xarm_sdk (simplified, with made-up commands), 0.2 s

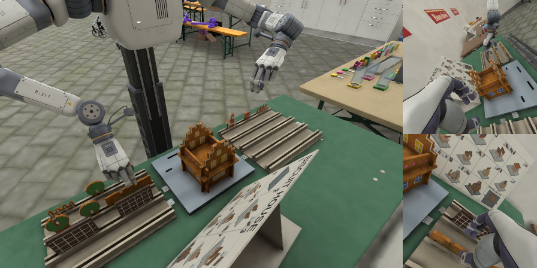R 411 -306 100, 0 0 -100, 100 0 0, 31, tips 15 23 124, 23 70 126, 6 69 125, -10 40 66, -22 39 59. L 477 199 274, 6 -21 -98, -25 94 -22, 31, tips 15 -24 124, 24 -70 125, 6 -70 126, -10 -40 66, -21 -39 59. Base. Camera 914 -356 618, -64 44 -63, 59 81 -4
right.set_servo_cartesian([411.1, -306.1, 99.7, -180.0, -0.1, 89.8])
right.set_gripper_position(277)
right.move_thumb(14.9, 23.5, 124.3)
right.move_index(23.4, 70.1, 125.7)
right.move_middle(5.9, 69.5, 125.3)
right.move_ring(-9.7, 40.3, 66.0)
right.move_little(-21.5, 38.7, 59.4)
left.set_servo_cartesian([477.4, 199.0, 273.9, -167.2, 0.0, -164.9])
left.set_gripper_position(276)
left.move_thumb(14.6, -24.0, 124.2)
left.move_index(23.8, -70.5, 124.8)
left.move_middle(6.3, -70.0, 125.6)
left.move_ring(-9.9, -40.2, 66.0)
left.move_little(-21.0, -39.4, 59.3)
base.move(0.0, 0.0, 0.0)

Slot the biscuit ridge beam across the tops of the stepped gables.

right.set_servo_cartesian([410.7, -314.6, 80.7, -180.0, 0.0, 90.3])
right.set_gripper_position(281)
right.move_thumb(14.6, 23.2, 124.3)
right.move_ring(-9.7, 40.4, 66.2)
right.move_little(-21.3, 38.7, 59.4)
left.set_servo_cartesian([477.8, 199.2, 273.7, -167.2, 0.0, -164.9])
left.set_gripper_position(279)
left.move_thumb(14.6, -24.2, 124.2)
left.move_index(23.8, -70.6, 124.8)
left.move_middle(6.2, -70.0, 125.6)
left.move_little(-21.5, -39.4, 58.7)
